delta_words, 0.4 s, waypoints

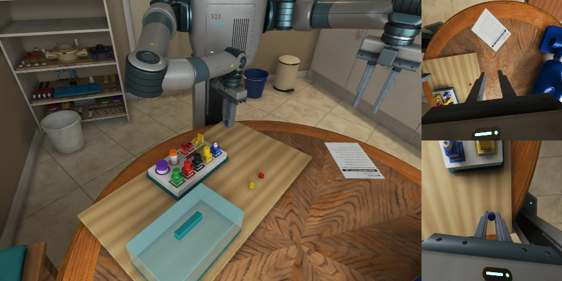R 86 563 845, 0 100 0, -58 0 81, 20. L 430 327 594, 0 100 0, 76 0 -65, 36. Camera 1382, 2 61 79, 100 -3 0

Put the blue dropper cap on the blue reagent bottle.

R left 27 up 41 near 85 ccw 45 close 10 L right 0
